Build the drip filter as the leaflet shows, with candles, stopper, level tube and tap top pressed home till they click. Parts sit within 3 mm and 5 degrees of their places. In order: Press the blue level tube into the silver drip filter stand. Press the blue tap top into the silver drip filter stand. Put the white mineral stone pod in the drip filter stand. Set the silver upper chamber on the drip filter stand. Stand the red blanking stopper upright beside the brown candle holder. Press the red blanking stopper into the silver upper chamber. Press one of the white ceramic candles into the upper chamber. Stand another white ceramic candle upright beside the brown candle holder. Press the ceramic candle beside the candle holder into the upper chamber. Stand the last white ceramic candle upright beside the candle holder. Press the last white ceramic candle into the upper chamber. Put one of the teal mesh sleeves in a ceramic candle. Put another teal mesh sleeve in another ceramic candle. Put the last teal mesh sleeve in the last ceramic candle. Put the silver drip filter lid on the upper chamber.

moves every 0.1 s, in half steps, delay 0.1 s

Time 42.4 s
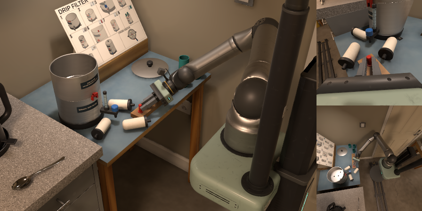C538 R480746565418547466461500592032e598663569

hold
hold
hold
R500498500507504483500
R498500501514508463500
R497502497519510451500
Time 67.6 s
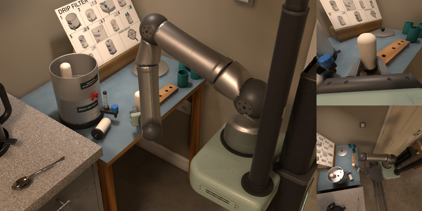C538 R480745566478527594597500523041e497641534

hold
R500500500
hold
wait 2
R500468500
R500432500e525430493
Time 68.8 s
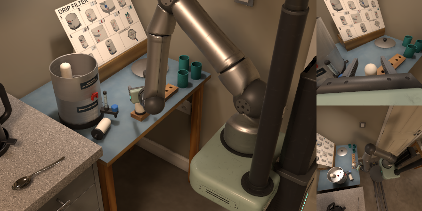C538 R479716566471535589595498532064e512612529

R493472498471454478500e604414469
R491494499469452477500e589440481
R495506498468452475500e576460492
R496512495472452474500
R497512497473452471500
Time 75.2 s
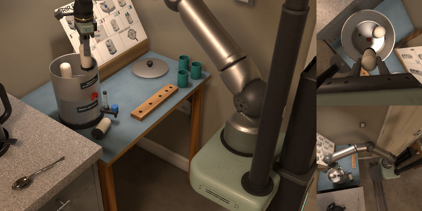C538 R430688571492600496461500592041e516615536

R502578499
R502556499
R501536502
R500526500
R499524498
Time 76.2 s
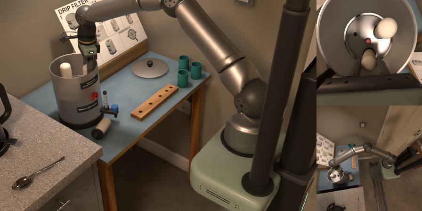C538 R430706571491600496461500592041e514620539

R500528500
R500514500499500498500
R500500500
R501496502
hold
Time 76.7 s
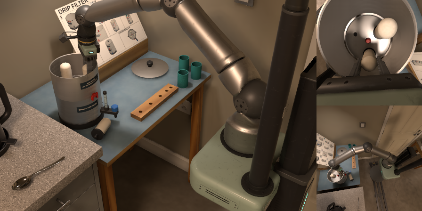C538 R430706571491600496461500592041e515620539

R500496500
hold
R500498500500500500519
hold
hold
hold
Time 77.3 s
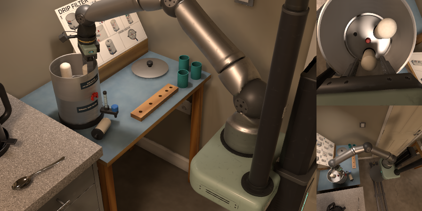C538 R430705571491600496461500592060e515620539

hold
hold
R500470500
R500438500
R503410497
R506398494500496500496
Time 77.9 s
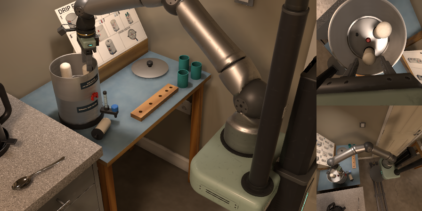C538 R431693571491600496461500592060e516616536

R525408474502486506500
R545434454505474513500
R563480439506464517500
R569526431507460521500e597430480
R562550429506456523500
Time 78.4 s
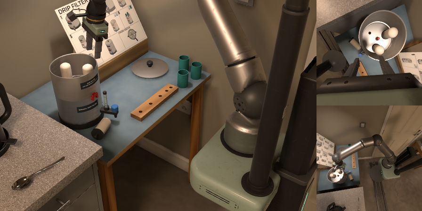C538 R442681560481598498442491581056e531600530

R551556435504452524500
R527560446502450525500
R508564457499450526500
R496578465498452524500
R492592473497458522500
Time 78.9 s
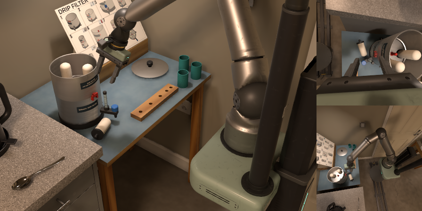C538 R450698544461591487416471546056e548595535

R494604483497472516500
R497612492499488509500
R498612494501496502500
R499606498
R501584502
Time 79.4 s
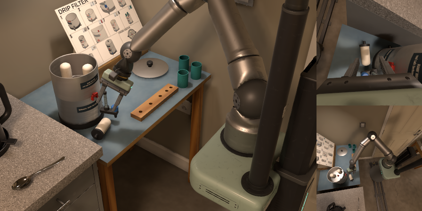C538 R449727541456587478412463531056e544614552

R501556502
R500528500
hold
hold
hold
R490520495
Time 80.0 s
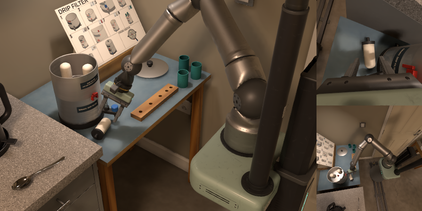C538 R449738541456587479412463531056e538622555

R480540490
R477546489
R480540490
R485534493
R487526494
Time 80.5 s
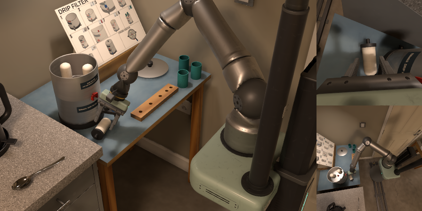C538 R444747539456587479412463531056e531629555

R492514496
hold
hold
R500500500500500500460
R500500500500500500460
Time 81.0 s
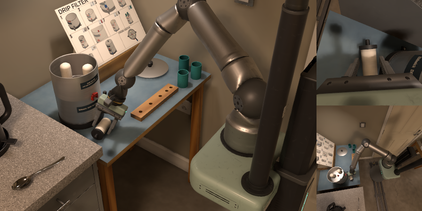C538 R443751538456587479412463531056e528631555

R500500500500500500460
hold
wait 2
R500470500
R500436500
R504408501502500499500
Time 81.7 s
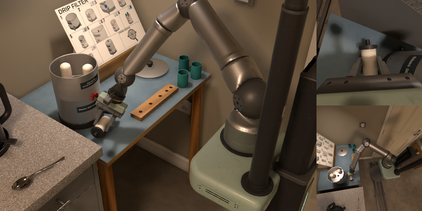C538 R443746538456587479412463531041e529630555

R510396503506500498500
R530406506519504489500
R554430508533506480500
R563466509543508476500e462400365
R566498517544508476500e446434366
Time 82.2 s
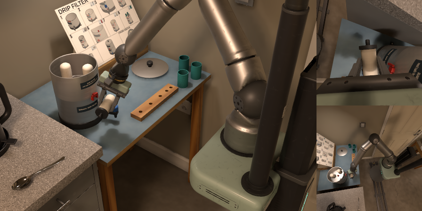C538 R451723539464593497410466527041e533604538

R562512518544508474500e438460373
R559512517543510476500e436480387
R557514522544510476500e437498399
R554516527548510472500e429516408
R550518533551510471500e423534415
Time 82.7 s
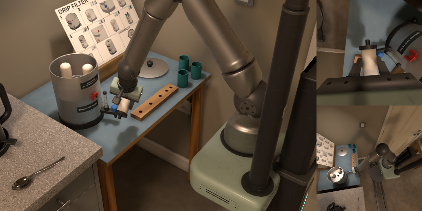C538 R470727546491590543405479523041e514595501

R541516538554508472500
R533514544554508472500
R526512548554510472500
R520512550552510473500
R516510550551510471500
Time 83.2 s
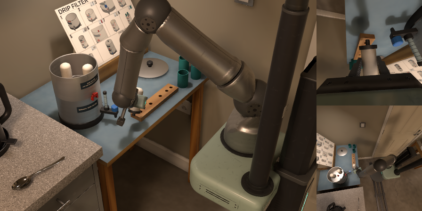C538 R478731556514562577403491525041e497608489

R514510546548508474500
R510508535539506480500
R508504523527504486500
R503502509
R501500502504500499500
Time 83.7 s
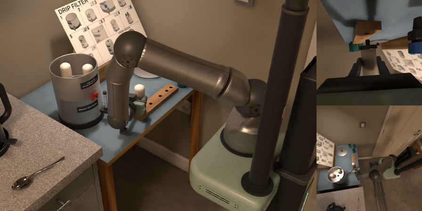C538 R481732566528528592404500529041e482631484

hold
hold
R503514501
R503526501
R500528500
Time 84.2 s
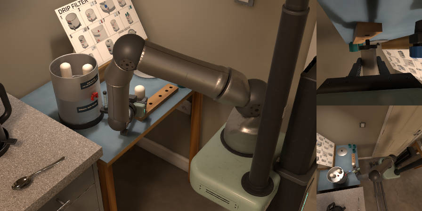C538 R481735566528527592404500529041e481635484

R499522498
R500520500
R500518500
R500512500
hold
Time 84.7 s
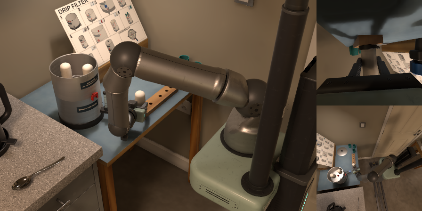C538 R481740566528527592404500529041e479639484

R500502500500500500500
hold
R500502500500500500519
hold
hold
hold
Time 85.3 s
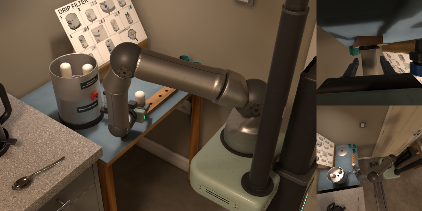C538 R481741566528527592404500529060e479640484

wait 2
R500496500483504506500
R500494500466508512500
R503492501455512516500
R502492499449514518500
R500490500446514521500
